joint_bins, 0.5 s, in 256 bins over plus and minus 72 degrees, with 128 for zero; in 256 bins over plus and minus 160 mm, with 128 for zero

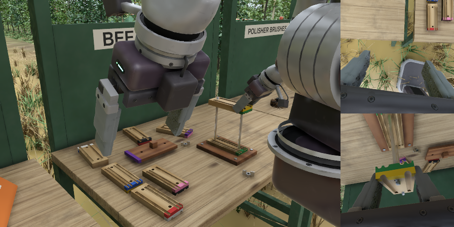R joints 7 48 12 104 -29 -25 12, 573 -208 195, 61 13 -78, -20 98 1, 57. L joints 73 -17 20 145 50 32 68, 207 356 364, 43 3 -90, 6 -100 0, 94. Torso joints 845. Base. Camera -104 505 514, 80 -49 -34, -52 -85 0

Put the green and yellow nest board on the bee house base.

127 148 133 112 137 122 118 128 128 128 128 128 128 128 128 255 128 128 128 128
